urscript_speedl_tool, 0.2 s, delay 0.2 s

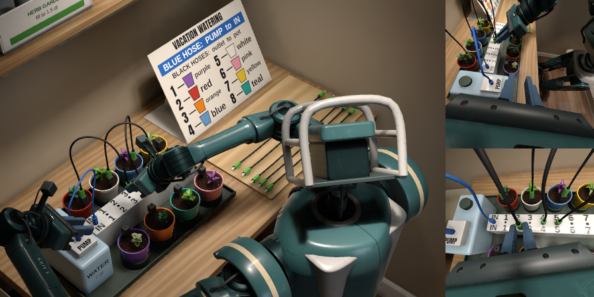R -221 1311 1229, -60 74 32, 46 -1 89, 14. L -300 1206 1005, 55 63 54, 70 0 -71, 22. Base. Camera 1488, 0 69 72, 100 -1 0

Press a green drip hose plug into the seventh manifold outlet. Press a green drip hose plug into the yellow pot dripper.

speedl(in_tool([0.006, -0.009, 0.065, -0.02, 0.07, 0.04]), a=5) # right
rq_move(255) # right
speedl(in_tool([0.078, 0.019, 0.036, -0.08, 0.09, 0.09]), a=5) # left
rq_move(205) # left
set_base([0.000, 0.000, 0.00])
